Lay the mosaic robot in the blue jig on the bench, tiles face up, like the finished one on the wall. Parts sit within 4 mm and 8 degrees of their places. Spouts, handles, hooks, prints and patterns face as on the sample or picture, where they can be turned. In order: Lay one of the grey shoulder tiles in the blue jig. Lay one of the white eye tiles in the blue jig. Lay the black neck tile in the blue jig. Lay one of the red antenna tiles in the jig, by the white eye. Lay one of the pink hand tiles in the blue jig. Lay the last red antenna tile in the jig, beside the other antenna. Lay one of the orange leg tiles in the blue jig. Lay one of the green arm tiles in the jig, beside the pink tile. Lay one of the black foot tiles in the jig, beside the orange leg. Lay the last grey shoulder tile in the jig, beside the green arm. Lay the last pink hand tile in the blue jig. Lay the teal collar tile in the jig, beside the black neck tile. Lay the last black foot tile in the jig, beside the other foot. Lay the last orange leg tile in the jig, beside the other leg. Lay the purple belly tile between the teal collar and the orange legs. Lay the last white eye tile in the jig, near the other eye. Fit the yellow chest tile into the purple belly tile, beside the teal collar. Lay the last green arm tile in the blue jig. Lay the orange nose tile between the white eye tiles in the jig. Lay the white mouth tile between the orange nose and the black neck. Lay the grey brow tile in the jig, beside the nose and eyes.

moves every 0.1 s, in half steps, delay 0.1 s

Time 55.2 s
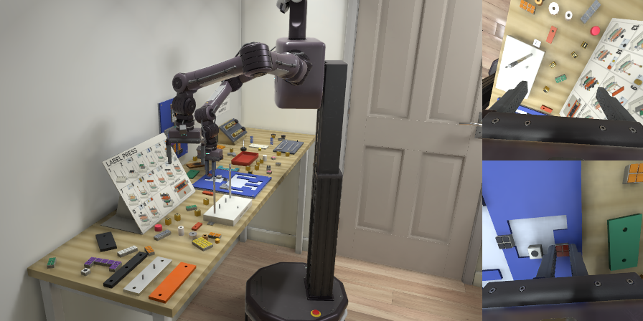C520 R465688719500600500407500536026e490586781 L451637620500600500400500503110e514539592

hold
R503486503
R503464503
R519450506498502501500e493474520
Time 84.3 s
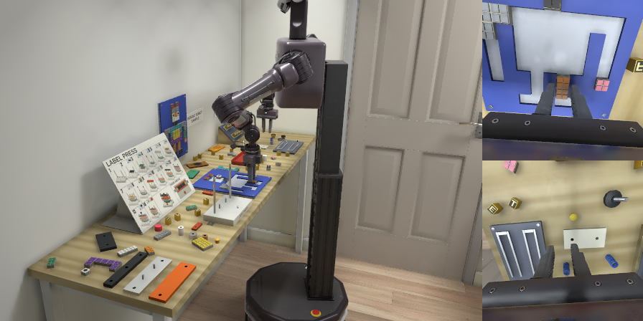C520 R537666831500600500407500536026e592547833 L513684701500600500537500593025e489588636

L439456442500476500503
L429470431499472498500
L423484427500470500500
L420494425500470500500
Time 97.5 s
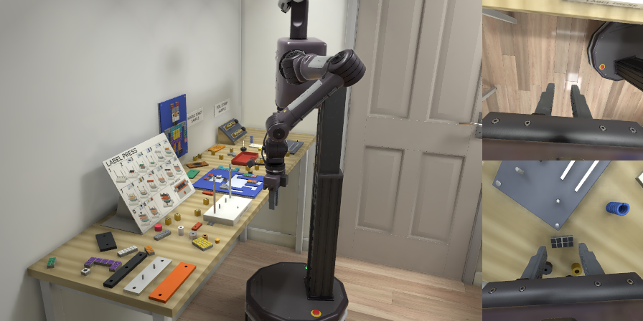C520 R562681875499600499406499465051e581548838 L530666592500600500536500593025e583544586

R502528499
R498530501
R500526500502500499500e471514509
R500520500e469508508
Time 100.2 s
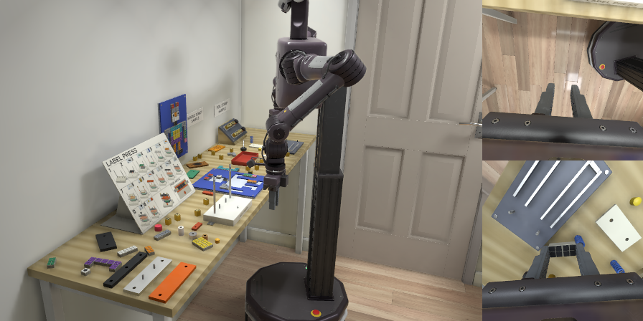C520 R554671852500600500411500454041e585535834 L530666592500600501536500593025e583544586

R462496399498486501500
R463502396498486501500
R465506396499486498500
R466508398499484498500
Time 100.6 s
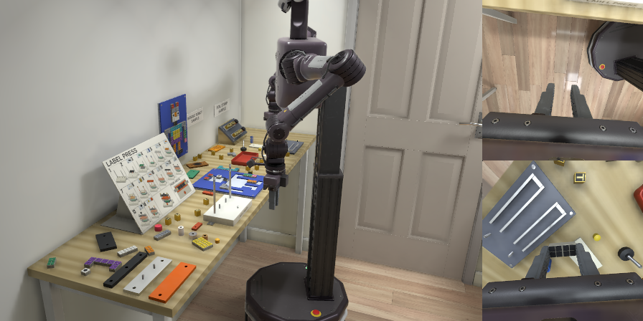C520 R545670830500600500417500445041e584536835 L530666592500600501536500593025e583544586

R467508397500484500500e457540521
R469508396502486499500e448552522
R472508397500486500500
R474506397500486500500
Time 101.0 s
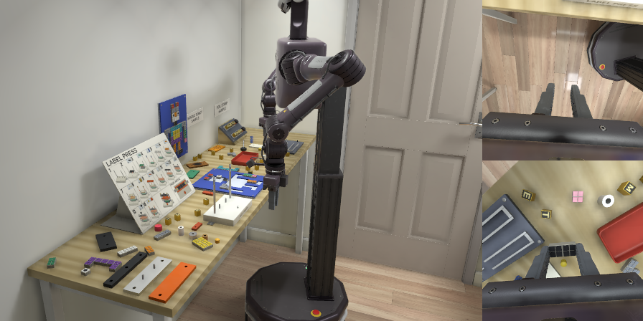C520 R537672804501600501425501434041e570548841 L530666592500600501536500593025e583545587

R475504394499486498500
R475500394497484499500
R475498394497484499500
R477496393496486500500e375576470
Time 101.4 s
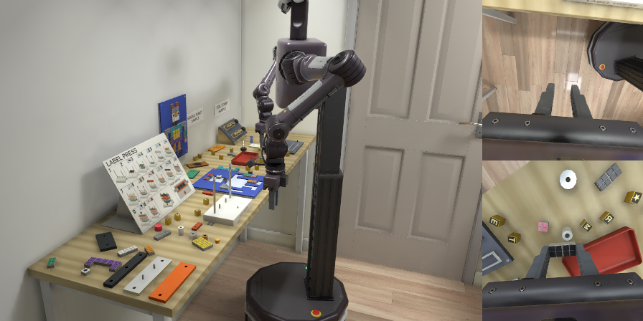C520 R532673783502600500432501427041e554560842 L530666592500600501536500593025e583545587

R479494393495486498500e372574455
R479492394495484498500e378572437
R482492391492486497500e384560426
R482490389491486499500e391546415
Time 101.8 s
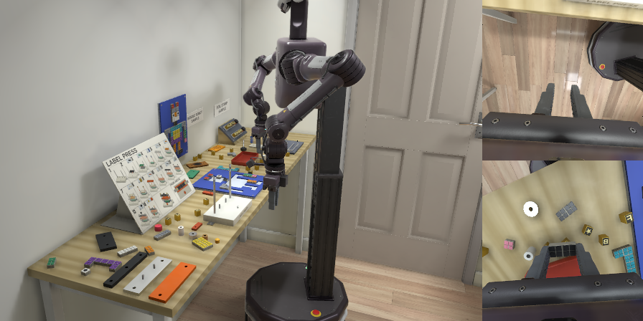C520 R526671760503600497441499419041e527577833 L530666592500600501536500593025e583544587

R484492390491484499500e403540408
R487496392492484501500e418536403
R489498393494486500500e423524392
R493504396496488501500e424506379
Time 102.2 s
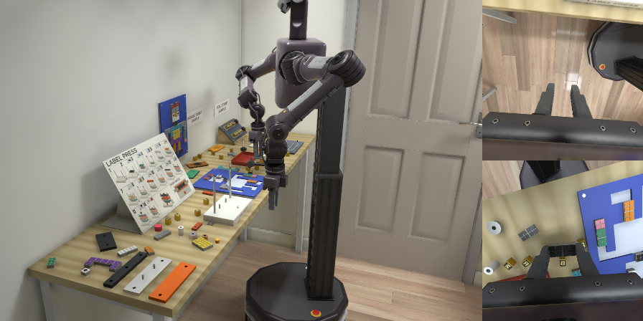C520 R522670735504600491450495413041e505586812 L530667592500600501536499593025e583544587

R495512401499488503500e431492374
R499518413503488503500e449494376
R504522426506490504500e471504385
R507524440508494505500e481500394
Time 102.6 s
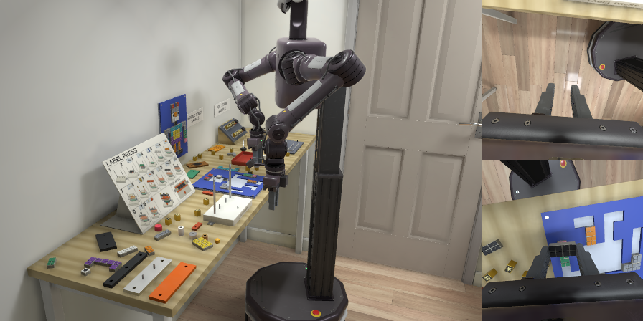C520 R520673713504600492459494409041e491586785 L530667592500600501536499593025e583544587

R507526450508496505500e490498405
R506528466506496504500e502506431 L503498503
R507530478505496502500
R505526490
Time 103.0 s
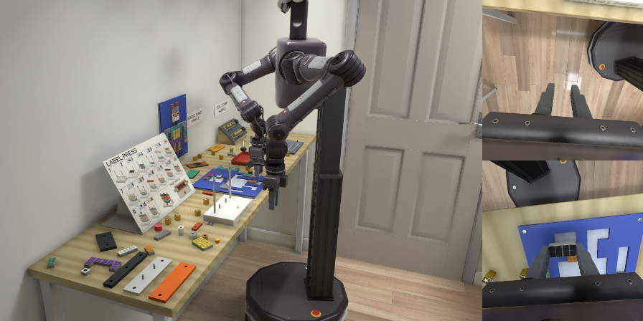C520 R521680701500600499463499407041e489588763 L530667592500600501536499593025e583544587

R504522499
R501512502
R501502502
hold
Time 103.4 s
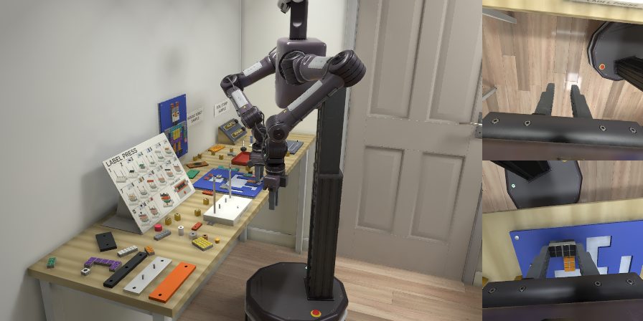C520 R522684700500600500463500407041e490589762 L530667592500600501536499593025e583544587

hold
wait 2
R503500503
R504500505
hold
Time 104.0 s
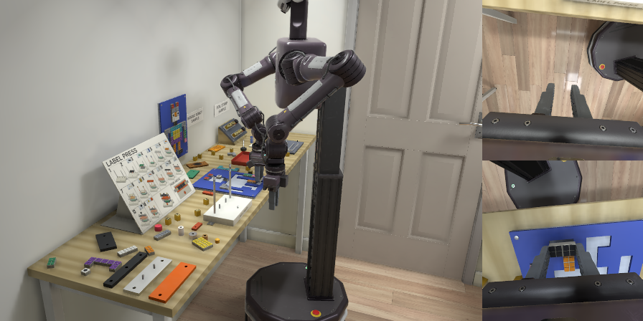C520 R522684700500600500463500407041e490589762 L530667592500600501536499593025e583544587

R501498504
hold
hold
R501500502
R501502502
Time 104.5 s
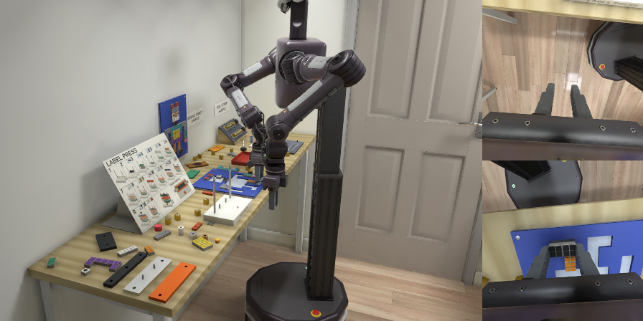C520 R522684700500600500463500407041e490589763 L530667592500600501536499593025e583544587

R501506502
R501508502501500502500
R503508501
R503508501
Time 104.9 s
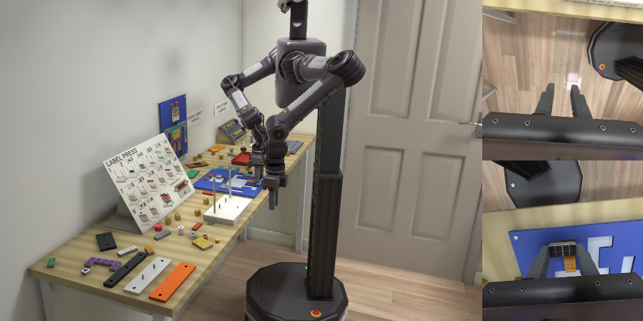C520 R522685700500600500463500407041e490590762 L530667592500600501536499593025e583544587

R503508503
R501508504
R501506502
R501504502
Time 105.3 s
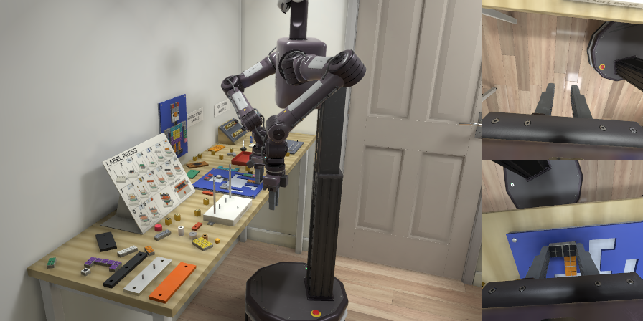C520 R522687700500600500463500407041e491591762 L530667592500600501536499593025e583544587

hold
R503500501
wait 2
R503498501500500500510
R501498502500500500506
R501500502
hold
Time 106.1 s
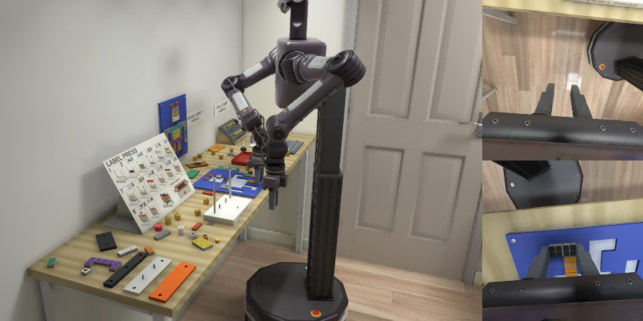C520 R522688700500600500463500407041e491591762 L530667592500600501536499593025e583544587

R503496501
R503476501
R501454508500502500500
R489448538500510500500e481468535
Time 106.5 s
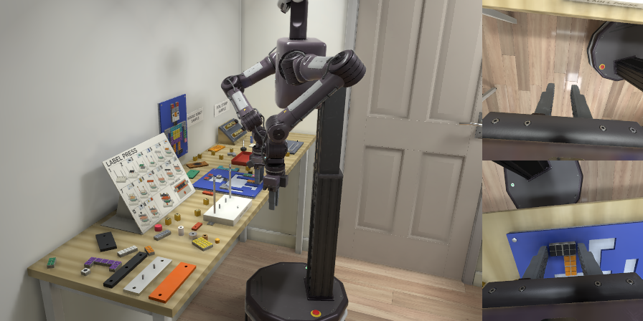C520 R522686700500600500463500407047e491590762 L530667592500600501536499593025e583544587

R479452568500518500503e473444559
R475466591500522500500e482446582
R470482601500526500500e498460601
R471492603500528500500e513470613
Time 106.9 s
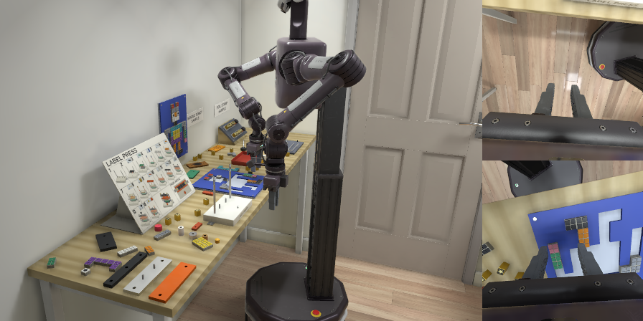C520 R517676713499600500453500412047e486580775 L530667592500600501536499593025e583544587

R471496603500528500500e526472614
R468500602500526500500e536468612
R469500604500526500500
R469498604500528500500
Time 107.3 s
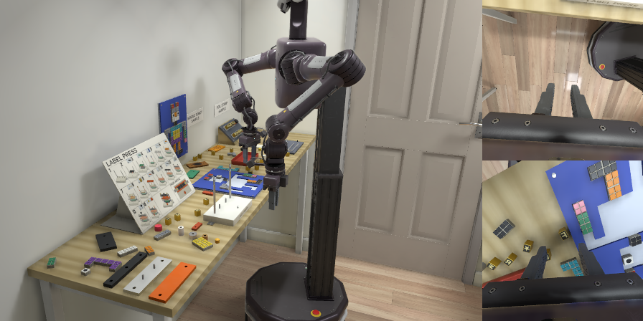C520 R510675736500600500435500424050e492574801 L530667592500600501536499593025e583544587

R471500603500528500500
R469500604500526500500
R469500604500526500500
R468500602500528500500e571470557
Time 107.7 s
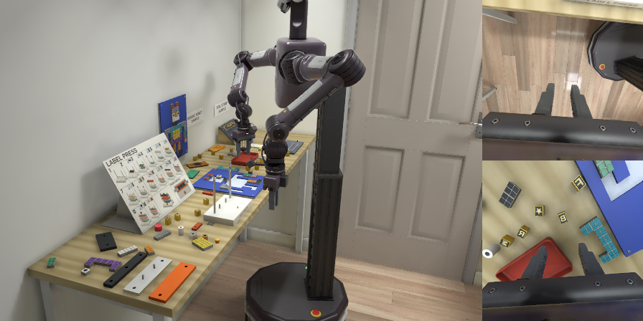C520 R503675758500600500421500439050e507567823 L530667592500600501536499593025e583544587

R468500602500528500500e569474547
R468500602500528500500e576490542
R469504604500528500500e570496533
R472512601502526499500
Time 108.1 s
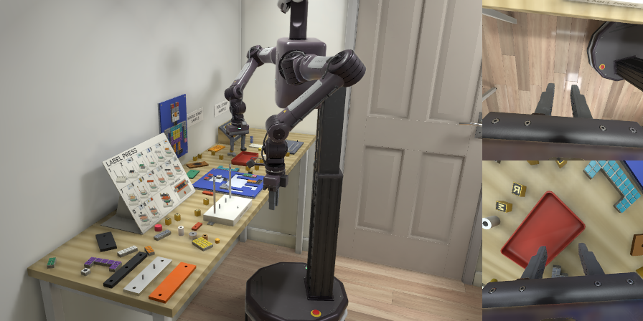C520 R495675784500600499408500460050e528561836 L530667592500600501536499593025e583544587

R471520594503524501500
R476528578501520502500
R481528558500516500500
R490518531500508500500
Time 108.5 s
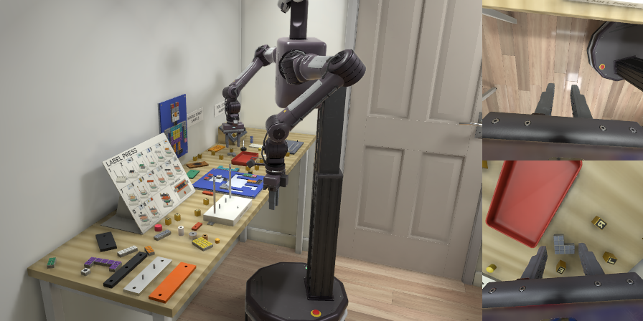C520 R489679801500600500403500475050e533561838 L530666592500600501536500593025e583544587

hold
hold
R504498500
R503500501
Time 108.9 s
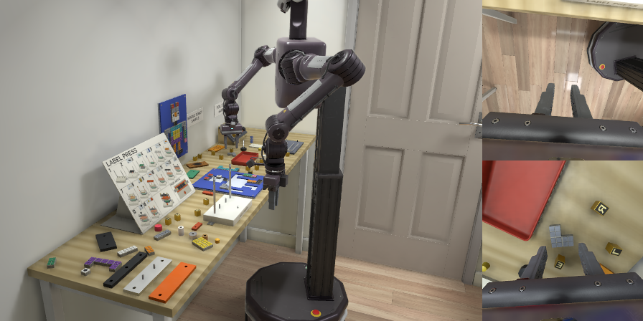C520 R488681805500600500402500478050e533562838 L530666592500600501536500593025e583544587

R502514499
R501528497
R502530499
R503524501
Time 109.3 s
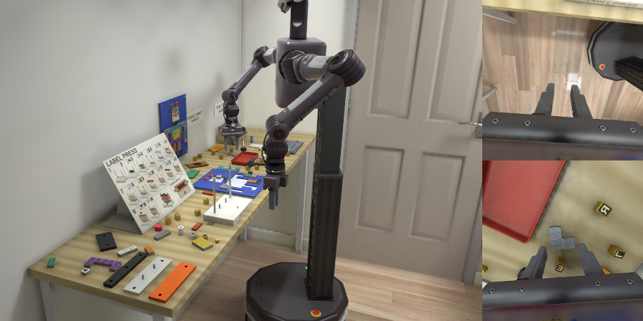C520 R488685805500600500402500478050e531563837 L530666592500600501536500593025e583544587

R504520499
R502514499
R503508501
hold
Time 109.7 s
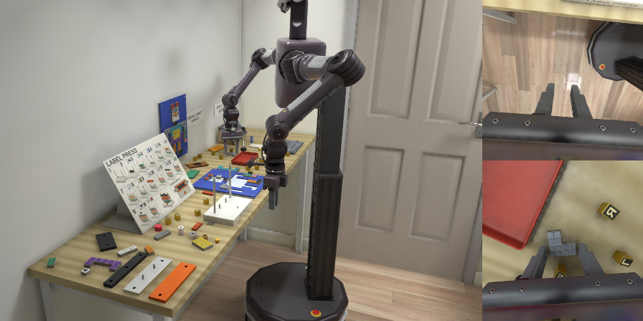C520 R488690805500600500402500478050e529565836 L530666592500600501536500593025e583544587

hold
R500498500500500500483
hold
hold
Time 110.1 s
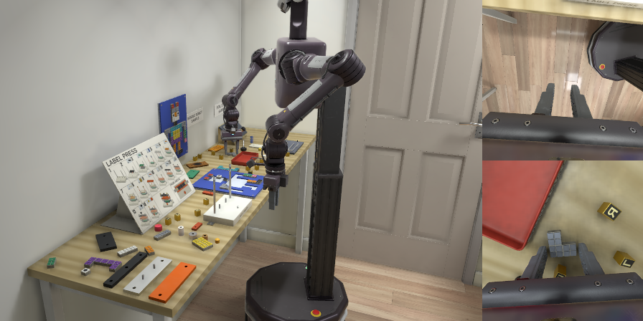C520 R488690805500600500402500478050e529565836 L530666592500600501536500593025e583544587

hold
hold
hold
hold
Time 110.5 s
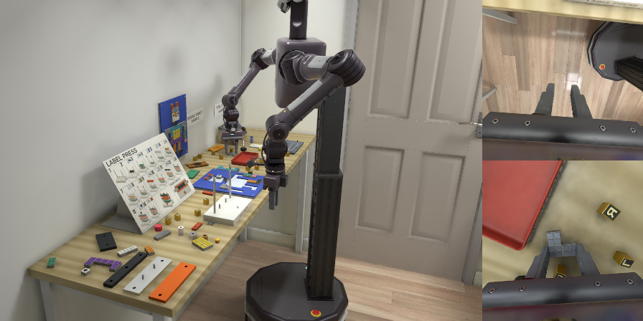C520 R488690805500600500402500478041e528565836 L530666592500600501536500593025e583544587

hold
R503468501
R502438495500498500500
R505432468500490500500
R509440439500480500500e490484497
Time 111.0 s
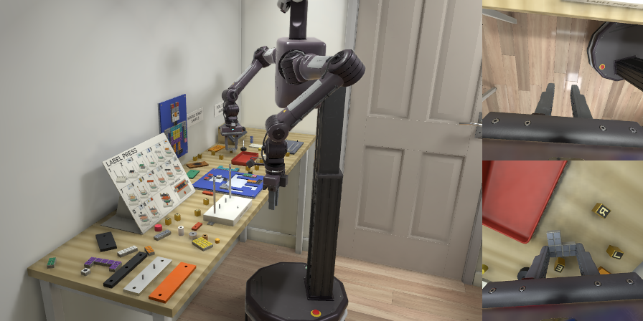C520 R488681804500600500403500477041e532563838 L530666592500600501537500593025e583544587

R511456415500470500500e468492489
R509474400500466500500e447502477
R512488395500464500500e432510466
R511496393500464500500e422514457
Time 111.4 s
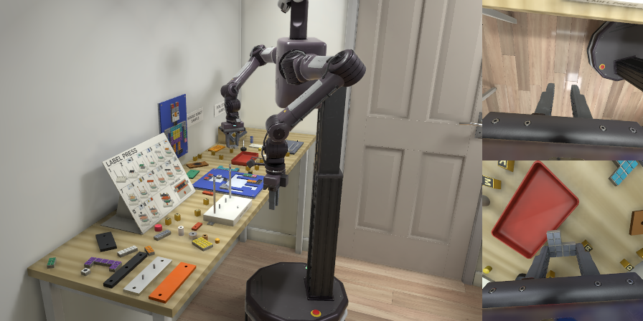C520 R490673784500600500411500455041e526561836 L530666592500600501536500593025e583544587

R514500394500464500500
R513498393500464500500
R514498394500464500500
R512500395498464501500e426520419
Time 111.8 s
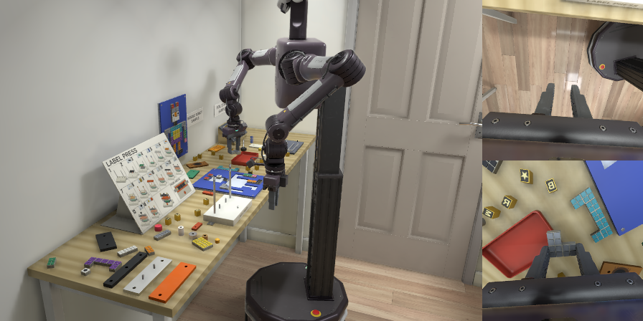C520 R492673757500600501429500429041e504566820 L530666592500600501536500593025e583544587

R511502400498466501500e432514417
R511504406500468500500
R511508415500470500500
R510512424498474501500
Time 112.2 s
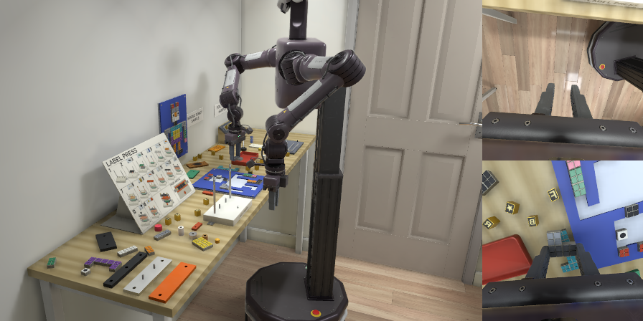C520 R494674738500600501447500415041e494569806 L530667592500600501536499593025e583544587

R508518437498478501500
R507524450500482500500
R506528464500488500500
R504530477498492501500
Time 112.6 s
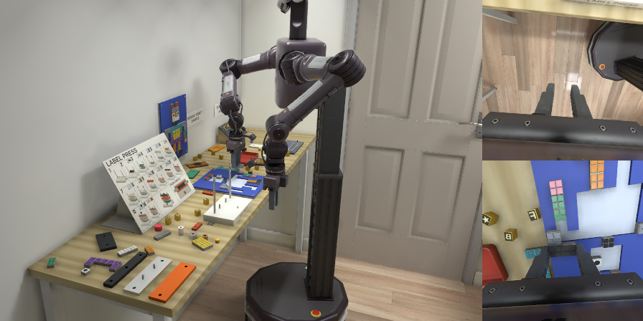C520 R495678724500600501461500408041e488574791 L530667592500600501536499593025e584544587

R503526490498496501500
R502520499
R501510502
hold
